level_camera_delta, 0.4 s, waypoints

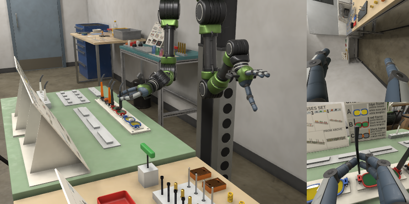R -156 447 1509, -93 25 -28, -29 0 96, 0, tips 0 -7 144, 12 8 147, -12 8 146. L 390 343 1212, 23 31 -92, -7 95 30, 126, tips 0 75 145, 12 -74 147, -12 -74 147. Base. Camera 1429, -1 30 95, 100 2 0

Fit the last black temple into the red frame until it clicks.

R506509498500500500500t500525486i500475485m500475486 L500500500i500500500m500500500 B500500500
